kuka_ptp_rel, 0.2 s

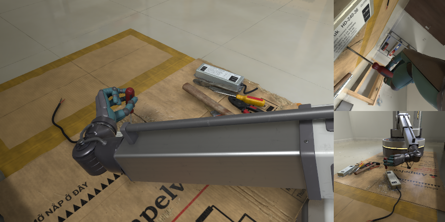R joints -25 66 282 -93 -76 29, 800 96 171, 3 -100 -9, 100 3 4, 16, tips 11 30 122, 24 60 122, 0 61 122, -8 29 64, -17 31 56. Torso joints 10. Camera 325 434 655, 51 -53 -68, -72 -69 0

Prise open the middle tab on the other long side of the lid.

PTP_REL {A1 0.17, A2 -0.66, A3 -15.0, A4 -2.47, A5 3.69, A6 1.64}
GRIP(0.9)
SET_thumb({thumb_x 0.3, thumb_y 1.0, thumb_z -0.9})
SET_middle({middle_x -0.8, middle_y -1.2, middle_z -0.1})
